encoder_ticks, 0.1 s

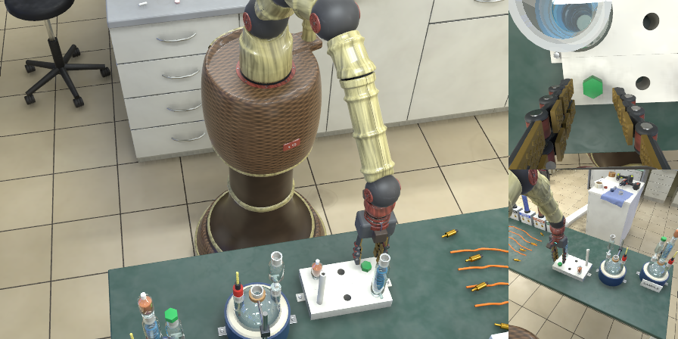R joints 3 36 32 76 0 36 14, 666 -36 88, 0 0 -100, -31 -95 0, 45. Torso joints 298. Camera 1405 -765 1568, -59 31 -75, 48 88 -1
2086,2456,2411,2911,2048,2461,2212,45,298

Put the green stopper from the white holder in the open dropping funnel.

2085,2474,2414,2901,2048,2451,2213,37,298
